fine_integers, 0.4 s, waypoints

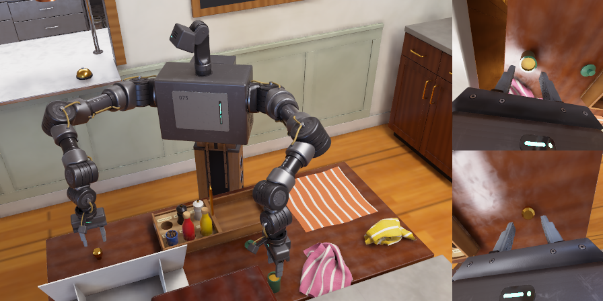R 584 -300 92, 0 0 -100, 49 -87 0, 54. L 622 338 107, 0 0 -100, -87 -49 0, 51. Base. Camera 1634 423 1272, -80 -18 -57, -19 98 -4
58399,-30008,9211,30354,7986,-37,5420,62243,33774,10678,-27130,15812,20,5082,0,0,0

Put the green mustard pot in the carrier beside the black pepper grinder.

58404,-30023,9200,30356,7988,-37,5420,62244,33723,9307,-27131,15806,22,5779,1,0,-3
